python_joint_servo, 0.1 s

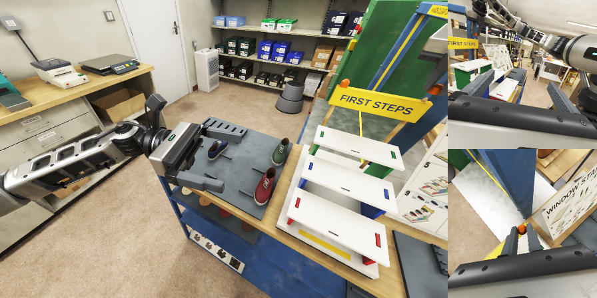R joints 112 65 -91 85 -112 103 73, 493 -495 1186, 24 -43 -87, -87 -49 0, 19. L joints 51 48 -62 116 -28 47 -81, 317 -5 1128, -30 -95 3, -95 30 0, 110. Torso joints 461. Base. Camera 123 1 1338, 72 0 -69, 1 -100 0
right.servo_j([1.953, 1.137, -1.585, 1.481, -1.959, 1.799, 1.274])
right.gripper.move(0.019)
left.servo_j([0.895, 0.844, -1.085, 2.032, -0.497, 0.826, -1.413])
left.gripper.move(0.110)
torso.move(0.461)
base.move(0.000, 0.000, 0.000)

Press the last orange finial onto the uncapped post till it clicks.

right.servo_j([1.939, 1.138, -1.588, 1.485, -1.966, 1.779, 1.281])
right.gripper.move(0.000)
